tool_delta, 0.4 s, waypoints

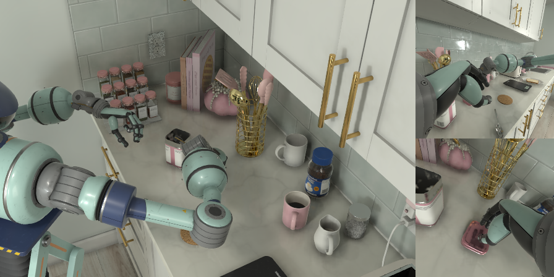R 9 1143 1287, -11 99 12, 75 1 66, 22, tips 15 28 124, 24 65 126, 6 65 125, -10 40 66. L -241 990 1261, 38 66 -65, -89 45 -7, 22, tips 15 -28 124, 23 -66 125, 6 -65 125, -10 -40 66. Camera 1197, 0 61 79, 100 0 0

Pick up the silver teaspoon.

R500500500500500500499t500500500i500500500m500500500r500500500 L464512569489450505499t500500500i500500500m500500500r500500500
